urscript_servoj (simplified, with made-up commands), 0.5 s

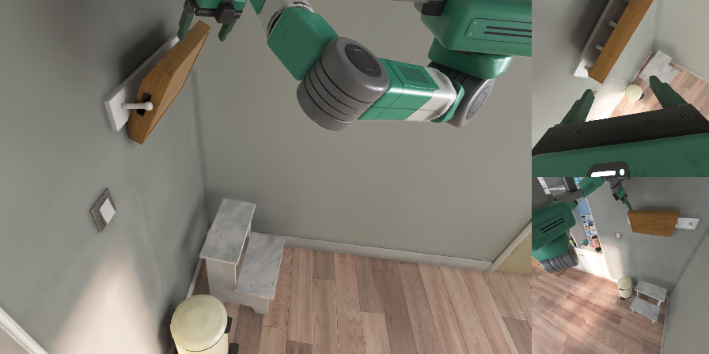R joints -46 102 65 100 89 84 -11, 554 -92 1540, 47 -27 -84, -69 -71 -16, 98. Torso joints 428. Base. Camera 333 666 1785, 5 -75 -66, -99 -11 6
servoj([-0.8025, 1.7779, 1.1306, 1.7525, 1.5477, 1.4576, -0.2002])
rq_move(28)
set_torso([0.428])
set_base([0.000, 0.000, 0.0000])

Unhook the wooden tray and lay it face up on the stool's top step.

servoj([-0.7057, 1.6942, 1.1378, 1.6943, 1.6024, 1.3403, 0.1905])
rq_move(35)
